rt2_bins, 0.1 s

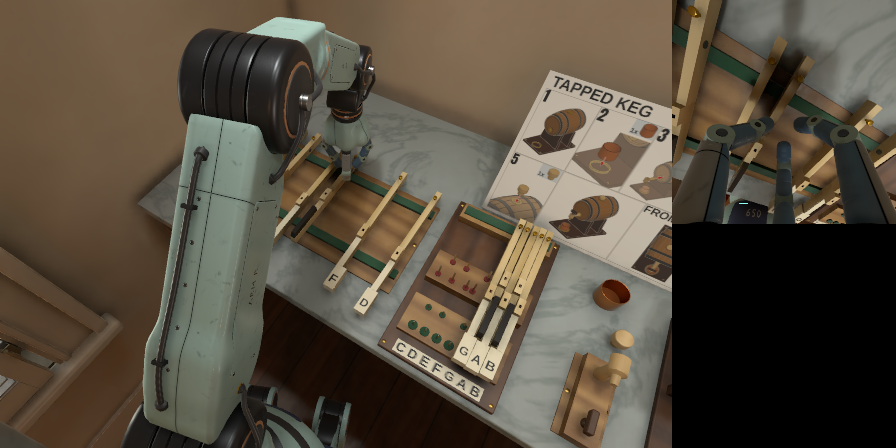R 535 -73 63, -1 0 -100, -38 -93 0, 27, tips 0 -22 146, 18 11 146, -18 11 146. Base. Camera -52 -169 743, 54 12 -84, 17 -98 -2

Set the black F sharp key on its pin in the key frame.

0 128 129 128 128 128 128 206 128 128 128 128 128 128 128 128 128 128 128 128
